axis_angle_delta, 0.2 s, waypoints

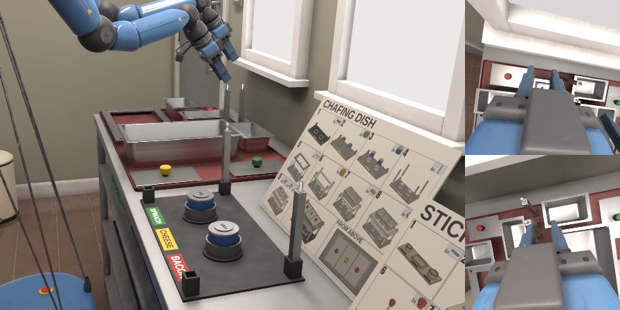R 681 31 222, 57 0 -82, 0 -100 0, 34. L 770 206 263, 56 0 -83, 0 -100 0, 34. Base. Camera 152 -1456 490, 34 88 -32, 94 -34 4

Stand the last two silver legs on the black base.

right position: 0.4 3.1 -0.7; rotation: 0.76 -0.04 0.64 0.2
left position: 0.0 0.0 0.1; rotation: 0.54 -0.76 0.36 0.1
base: 0.0 0.0 0.0
